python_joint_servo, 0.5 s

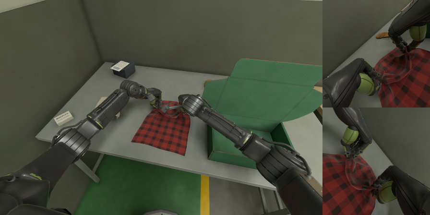R joints 56 11 -68 78 17 -65 47, 604 10 51, 19 -7 -98, 94 29 16, 0, tips 13 34 123, 21 46 124, 4 45 125, -12 47 122, -28 90 109. L joints 44 25 -36 71 54 -55 -6, 626 146 37, 4 -19 -98, -88 45 -13, 0, tips 17 -35 123, 22 -48 125, 5 -45 124, -13 -46 122, -28 -49 109. Torso joints 428. Base. Head 12 47. Camera 102 18 597, 67 14 -73, 21 -98 0
right.servo_j([0.972, 0.199, -1.191, 1.367, 0.291, -1.143, 0.819])
right.gripper.move(0.000)
right.move_thumb(0.013, 0.034, 0.123)
right.move_index(0.021, 0.046, 0.124)
right.move_middle(0.004, 0.045, 0.125)
right.move_ring(-0.012, 0.047, 0.122)
right.move_little(-0.028, 0.090, 0.109)
left.servo_j([0.766, 0.430, -0.632, 1.240, 0.942, -0.960, -0.097])
left.gripper.move(0.000)
left.move_thumb(0.017, -0.035, 0.123)
left.move_index(0.022, -0.048, 0.125)
left.move_middle(0.005, -0.045, 0.124)
left.move_ring(-0.013, -0.046, 0.122)
left.move_little(-0.028, -0.049, 0.109)
torso.move(0.428)
base.move(0.000, 0.000, 0.000)
head.move(0.209, 0.816)

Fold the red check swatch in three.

right.servo_j([0.972, 0.198, -1.191, 1.365, 0.292, -1.142, 0.819])
right.move_thumb(0.016, 0.043, 0.120)
right.move_index(0.020, 0.040, 0.122)
right.move_middle(0.004, 0.043, 0.123)
right.move_little(-0.027, 0.090, 0.109)
left.servo_j([0.736, 0.457, -0.615, 1.310, 0.942, -0.949, -0.075])
left.move_thumb(0.017, -0.044, 0.121)
left.move_index(0.020, -0.040, 0.122)
left.move_middle(0.004, -0.043, 0.123)
left.move_ring(-0.013, -0.047, 0.122)
